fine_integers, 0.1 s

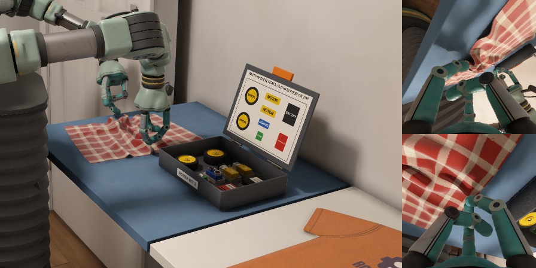R 500 59 817, 0 -1 -100, 29 -96 1, 10, tips 0 27 100, 5 -1 143, -6 3 144. L 462 308 818, 8 -68 -73, 99 -3 14, 59, tips 0 -28 103, 7 -4 146, -66 -38 147. Base. Camera 94 -1545 1494, 30 88 -37, 95 -30 6
50044,5860,81740,31017,4568,-17,1011,0,2742,9962,455,-135,14254,-628,309,14443,46163,30810,81756,18192,16651,-5707,5921,0,-2850,10253,723,-372,14621,-6601,-3804,14676,0,0,0

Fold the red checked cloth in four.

50046,5834,81746,31019,4565,-16,0,0,2842,10062,101,57,14177,-46,2,14097,46350,30469,79882,18253,16617,-5712,5926,0,-2839,10259,714,-378,14625,-6614,-3815,14698,-3,10,3
